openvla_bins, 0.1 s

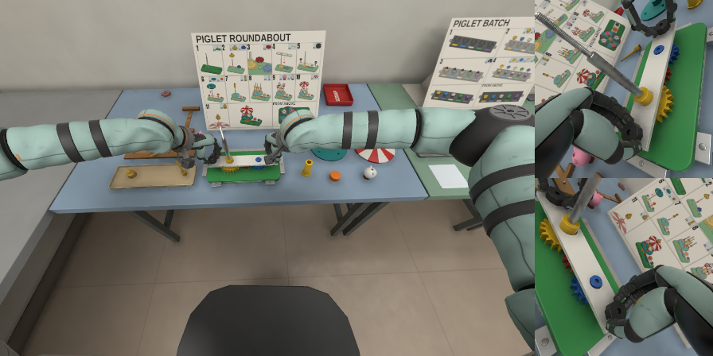R 19 -67 591, 0 55 83, -42 -75 50, 20, tips 12 23 104, 20 56 105, 5 56 105. L -173 -60 588, -1 55 84, -57 68 -45, 20, tips 12 -24 104, 20 -57 105, 5 -56 105. Base. Head 1 46. Camera 516, 0 -54 -84

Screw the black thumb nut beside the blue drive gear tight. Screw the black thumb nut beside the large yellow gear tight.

128 128 128 128 145 155 18 128 128 128 128 128 128 128 128 128 128 128 128 128 146 155 16 128 128 128 128 128 128 128 128 128 128 128 128 128 128
